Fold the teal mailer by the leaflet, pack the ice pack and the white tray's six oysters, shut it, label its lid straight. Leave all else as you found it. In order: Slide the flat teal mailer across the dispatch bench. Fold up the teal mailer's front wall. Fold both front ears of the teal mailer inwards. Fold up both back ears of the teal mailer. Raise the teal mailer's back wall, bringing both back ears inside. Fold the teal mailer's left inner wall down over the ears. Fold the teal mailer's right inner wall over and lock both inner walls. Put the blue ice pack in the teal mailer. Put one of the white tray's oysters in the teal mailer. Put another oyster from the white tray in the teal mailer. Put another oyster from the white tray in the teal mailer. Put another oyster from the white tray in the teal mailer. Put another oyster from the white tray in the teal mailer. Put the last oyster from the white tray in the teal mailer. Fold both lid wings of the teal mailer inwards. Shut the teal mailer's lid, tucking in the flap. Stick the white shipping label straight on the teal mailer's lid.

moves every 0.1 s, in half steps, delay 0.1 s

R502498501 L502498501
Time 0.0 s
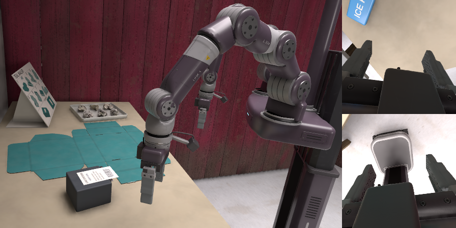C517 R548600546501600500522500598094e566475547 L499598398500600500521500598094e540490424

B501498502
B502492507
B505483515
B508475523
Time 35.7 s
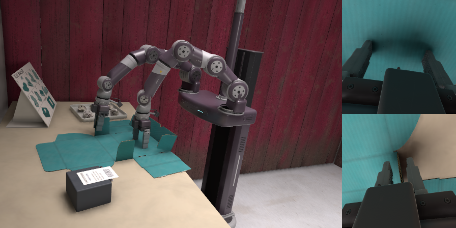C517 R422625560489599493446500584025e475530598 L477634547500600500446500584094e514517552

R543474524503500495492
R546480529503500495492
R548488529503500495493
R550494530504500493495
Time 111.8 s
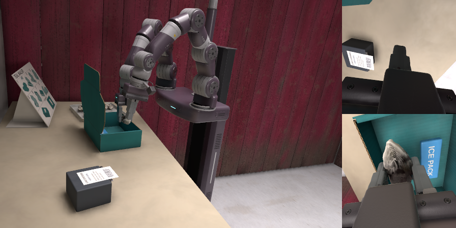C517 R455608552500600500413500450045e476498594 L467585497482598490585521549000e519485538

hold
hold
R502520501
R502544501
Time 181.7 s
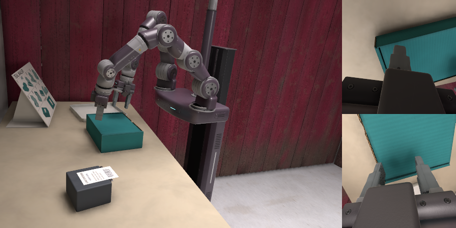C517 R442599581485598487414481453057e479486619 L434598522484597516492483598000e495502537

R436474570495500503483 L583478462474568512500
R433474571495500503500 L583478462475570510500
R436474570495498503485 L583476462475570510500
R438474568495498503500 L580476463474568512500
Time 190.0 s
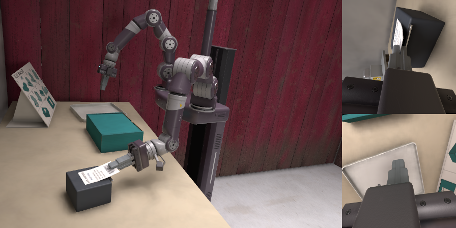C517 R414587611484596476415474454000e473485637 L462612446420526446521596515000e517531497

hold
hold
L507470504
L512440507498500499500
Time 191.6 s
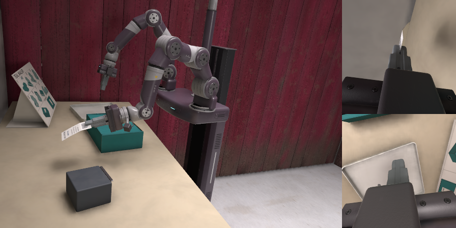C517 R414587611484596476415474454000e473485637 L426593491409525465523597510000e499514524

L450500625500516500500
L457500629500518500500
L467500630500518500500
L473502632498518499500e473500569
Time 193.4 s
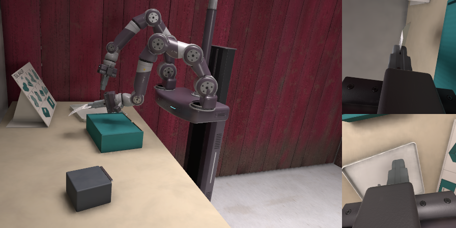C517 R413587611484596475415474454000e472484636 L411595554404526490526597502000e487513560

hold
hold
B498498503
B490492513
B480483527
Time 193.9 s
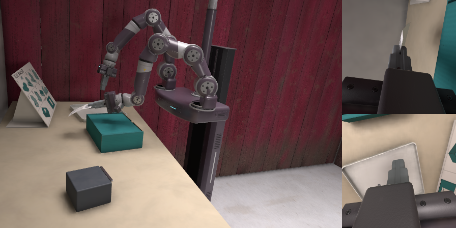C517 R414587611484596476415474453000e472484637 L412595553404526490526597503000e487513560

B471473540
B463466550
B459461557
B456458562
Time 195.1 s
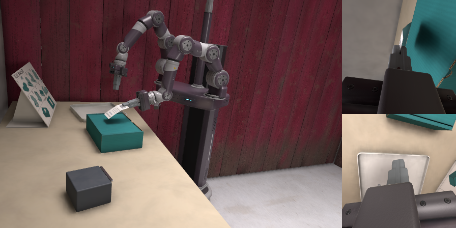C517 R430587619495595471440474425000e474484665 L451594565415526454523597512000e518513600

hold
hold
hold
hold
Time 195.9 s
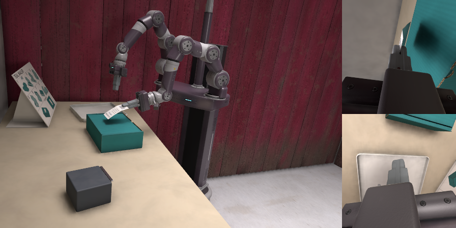C517 R430587618494596471439474425000e474484664 L450595564415526454523597512000e518513600

R501508405495516503500 L488532507
R499510382493520504500 L493534504
R501510374493520504500 L498532501
R503510372493520504500 L502530501
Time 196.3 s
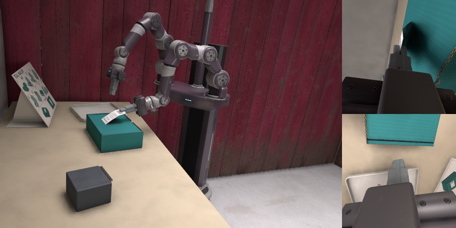C517 R429590596488594470431470434000e471488654 L447603566415526454523597512000e513520600

R501510372490522506500 L504530501
R501512374490522506500 L502528501
R501514372490522506500 L501516502
R500520382491520504500
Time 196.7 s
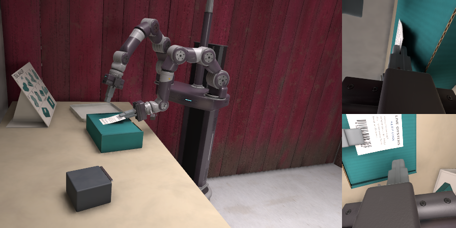C517 R429593568480592468422465448000e470497637 L447609566415526454523597512000e511526599

R501544418493514504500 L504500501
R502568455495508503500
R502568484
R503556497
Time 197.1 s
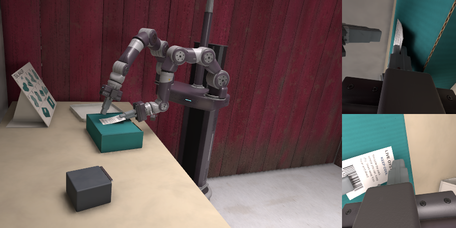C517 R429605553475591467419462456000e469510623 L448609566415526454523597512000e511527599

R502538501
R502526501
R502512501
hold
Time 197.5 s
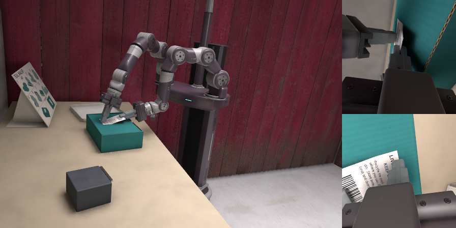C517 R429612553475591466419461457000e468516620 L448609566415526454523597512000e511527599

hold
L502498501502500501513
hold
L502498501500500500500
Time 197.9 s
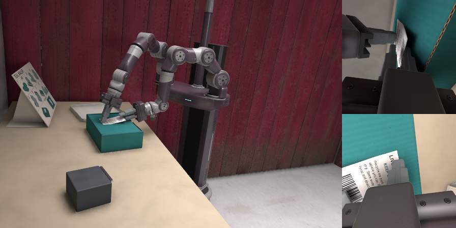C517 R429612553475591466419461457000e468516620 L447609566415526454522597513013e511527599

hold
L512498507
L533496517
L545496525
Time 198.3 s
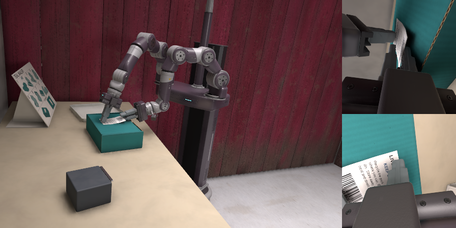C517 R429612553475591466419461457000e468516620 L450609567415526454523597513013e511526599

L551496526
L551500526501500498496
L549510526504500493500
L537528518509500482491
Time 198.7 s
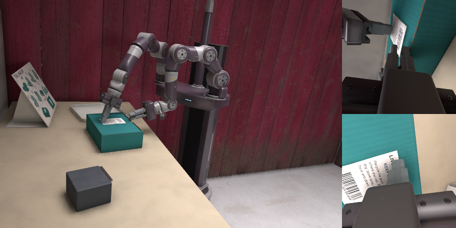C517 R429612553474591466419461457000e468516620 L460609573416528454524596514009e513525601

L515546506516500471500
R507504504 L499548498515500473500
R520504511 L489534495508500486500
R533504517 L489514495
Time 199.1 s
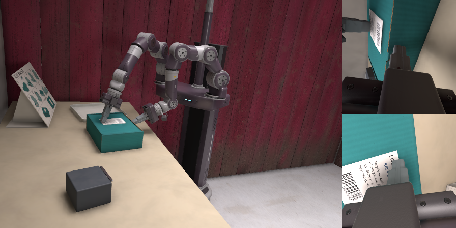C517 R429612553474590466419461457000e468516620 L463619574422546458540589523000e513523601

R536506520 L496504499501500498500
R534506519
R531506517
R531506517
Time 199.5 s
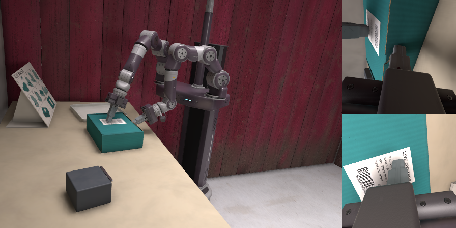C517 R435612556474590465419460457000e471512622 L462620573422547458541588523000e513523601

R532506519
R532506519
R532506519
R532506519
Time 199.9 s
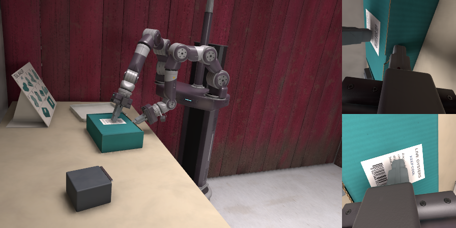C517 R441612559474590466419460457000e474510624 L462620573422547458541588523000e513523601

R532506519
R532506519
R532506519
R527506515
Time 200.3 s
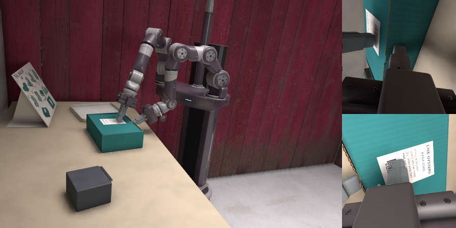C517 R447612562474590466419460457000e478509626 L462620573422547458541588523000e513523601

hold
R507506506
hold
L498500499
R505490505 L504496501
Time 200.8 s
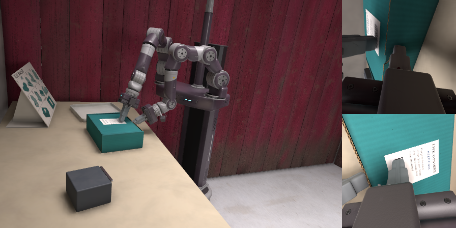C517 R449613563474590466419460457000e479508627 L462620573422547458541588523000e513523601

R505464505 L516490509
R497434512500500500510 L530478512500500500510
R487418525502500499509 L540466515500500500508
R471430548503500497521 L540458505500500500517
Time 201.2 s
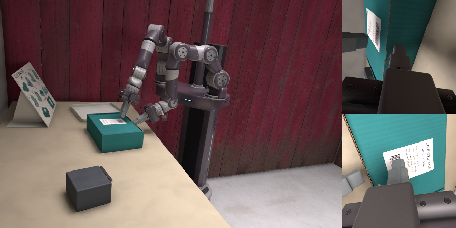C517 R449607564475591466419461456000e480502630 L464618574423547458541588523000e514521601

R452456572505500495500 L533454486
R437472587505502495536 L528450474499500502537
R432478592505502495500 L525448469
R434480592505500495519 L525450469498500499520
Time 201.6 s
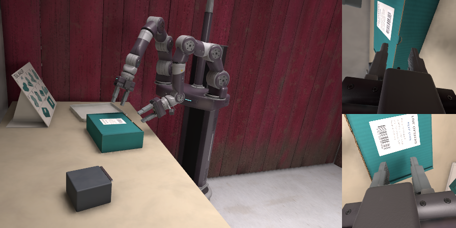C517 R439594578477592468418465456045e476493641 L473608573422547458541588523044e522511599

R436480593507500496500 L526450472
R436480593508502494519 L524450471500498500518
R434480592508502494500 L524450471
R440482583507502496510 L521456475500500500511
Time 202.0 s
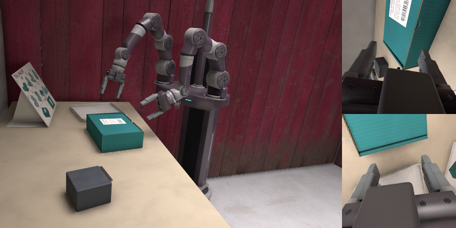C517 R425590598481594472416470455083e471488652 L478597566423547458541588523082e532501597

R453486568 L518464480
R472490544504500499500 L512478487
R488496522 L508490494
hold
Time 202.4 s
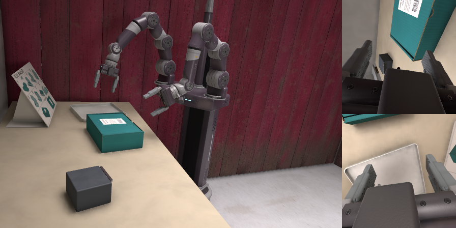C517 R415587612484596475415474454093e467487658 L482589562423547458541588523093e540495597

hold
L502498501
hold
hold
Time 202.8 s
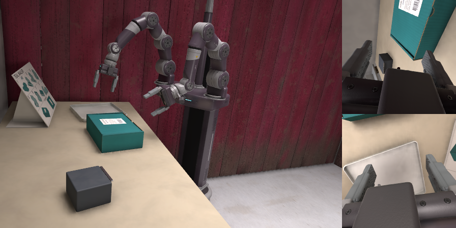C517 R414587612484596476415474454093e467487658 L482589561423547458541588523093e540495597

hold
hold
hold
hold
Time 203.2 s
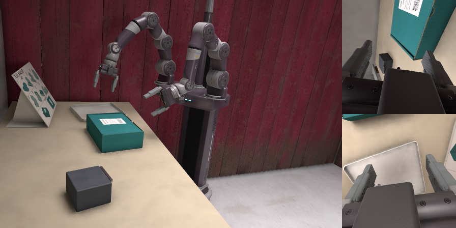C517 R414587612484596476415474454093e467487658 L482589561423547458541588523093e540495597

hold
hold
hold
hold
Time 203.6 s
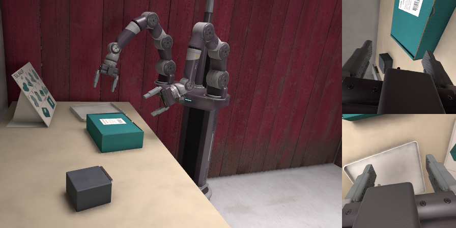C517 R414587612484596476415474454093e467487658 L482589561423547458541588523093e540495597

done
